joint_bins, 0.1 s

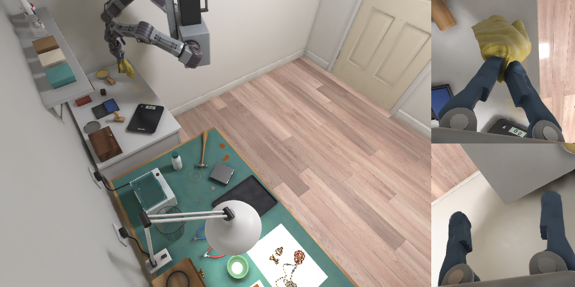R joints 140 11 21 86 37 -53 -112, 457 -216 264, 0 0 -100, 100 3 0, 72. L joints 125 -13 48 62 35 -55 -87, 443 -65 257, -2 -25 -97, -100 8 1, 2. Torso joints 548. Base. Camera 214 1382 1182, -15 -57 -81, -97 26 -1

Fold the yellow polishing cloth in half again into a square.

128 128 129 128 129 128 127 254 128 128 128 128 127 128 129 17 135 128 128 128
